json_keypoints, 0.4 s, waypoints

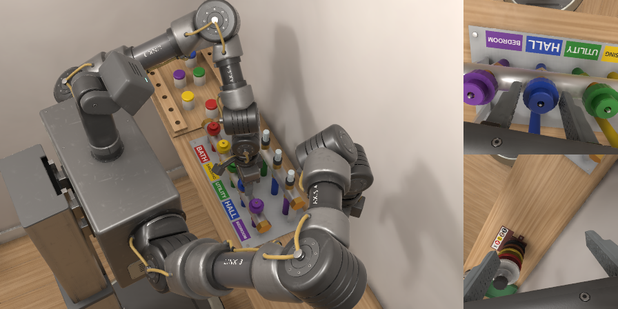R 405 -335 387, 0 0 -100, 76 65 0, 110. L 386 -4 119, 0 0 -100, 21 98 0, 49. Base. Camera -54 -722 1422, 28 51 -81, 87 -50 -1
{"right": {"points": [405.5, -335.1, 506.9, 355.6, -377.3, 387.1, 454.8, -293.3, 386.7]}, "left": {"points": [385.5, -3.3, 238.9, 392.7, 30.2, 118.8, 378.4, -37.7, 119.1]}, "base": [0.0, 0.0, 0.000]}

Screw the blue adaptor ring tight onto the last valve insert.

{"right": {"points": [405.5, -334.7, 506.7, 355.6, -376.9, 386.9, 454.8, -292.9, 386.5]}, "left": {"points": [385.6, -2.7, 239.4, 378.7, 31.0, 119.3, 392.8, -37.0, 119.5]}}
